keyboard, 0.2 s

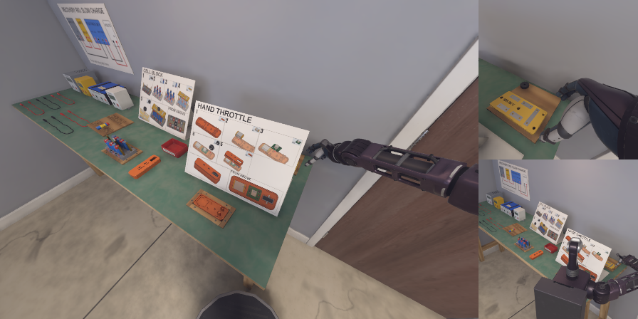R 276 438 462, -47 85 23, 41 -2 91, 69, tips 13 -1 104, 20 80 105, 5 80 105, -8 34 56, -18 33 50. Base. Camera 527, 0 70 72, 100 0 0

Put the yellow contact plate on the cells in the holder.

> a14 f8 w14 k1 e3 j1 x1
